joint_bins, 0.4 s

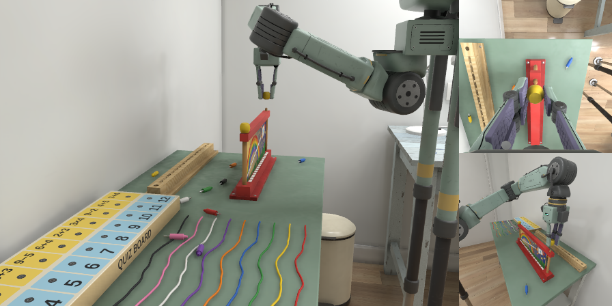R joints -26 113 75 107 -117 -97 5, 597 -238 990, 0 0 -100, -100 0 0, 23. Torso joints 610. Base. Camera 395 1236 1145, 21 -95 -23, -98 -22 0

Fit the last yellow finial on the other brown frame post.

128 127 129 128 129 129 128 0 128 128 128 128
